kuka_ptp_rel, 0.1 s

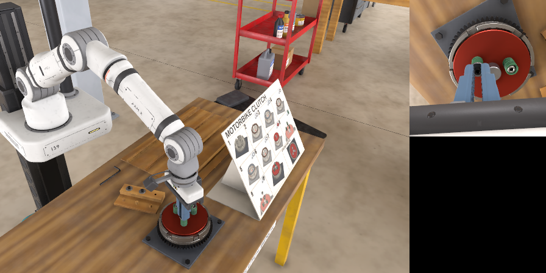R joints -3 54 63 0 64 104, 749 36 111, -1 0 -100, -98 19 1, 9. Torso joints 491. Base. Camera 1215 -395 803, -56 60 -57, 72 69 3

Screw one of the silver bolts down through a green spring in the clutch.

PTP_REL {A1 0.07, A2 -0.09, A3 0.19, A4 0.21, A5 -0.21, A6 12.88}
GRIP(0.0)
